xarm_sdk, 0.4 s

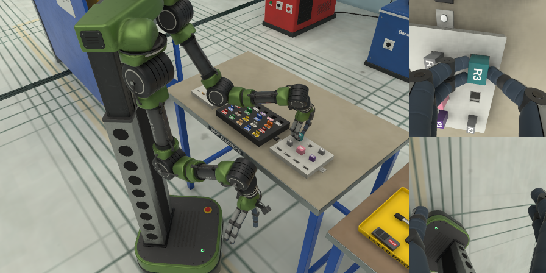R 379 -446 76, -14 -44 -89, -57 -70 43, 126, tips 0 -75 146, 12 74 147, -12 74 147. L 612 81 48, -8 -8 -99, 72 69 -11, 19, tips 0 19 145, 12 -17 146, -12 -17 146. Base. Camera 394 -1098 1080, -13 74 -66, 99 11 -7
right.set_servo_cartesian([378.9, -445.9, 76.3, 153.9, -8.4, -34.9])
right.set_gripper_position(850)
right.move_thumb(0.0, -74.9, 145.6)
right.move_index(11.5, 73.7, 146.7)
right.move_middle(-11.5, 73.7, 146.7)
left.set_servo_cartesian([612.2, 81.0, 48.3, -173.8, 0.1, 134.0])
left.set_gripper_position(127)
left.move_thumb(0.0, 18.6, 144.5)
left.move_index(11.5, -17.4, 146.3)
left.move_middle(-11.5, -17.5, 146.2)
base.move(0.0, 0.0, 0.0)

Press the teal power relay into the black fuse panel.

right.set_servo_cartesian([379.1, -445.8, 76.3, 153.9, -8.4, -34.9])
right.move_index(11.5, 73.6, 146.8)
right.move_middle(-11.5, 73.6, 146.8)
left.set_servo_cartesian([612.2, 81.1, 63.3, -173.8, 0.1, 134.0])
left.set_gripper_position(13)
left.move_thumb(0.0, -19.9, 119.6)
left.move_index(11.5, 16.7, 128.1)
left.move_middle(-11.5, 15.5, 129.1)
